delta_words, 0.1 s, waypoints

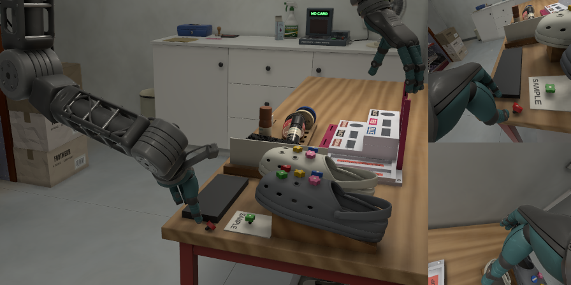R 373 192 999, 4 99 14, 51 10 -86, 96, tips 15 -12 123, 21 106 124, 4 106 125, -13 107 122. L -36 439 879, 28 96 8, 13 4 -99, 17, tips 15 -25 124, 15 -70 126, 6 -43 74, -10 -40 66. Base. Camera 476, 0 32 95, 100 0 0

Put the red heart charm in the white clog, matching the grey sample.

R right 0 L right 18 up 5 near 7 tipnear 2 ccw 12 tipleft 4 close 1t500500500i500501500m500500500r500500499 B500500500
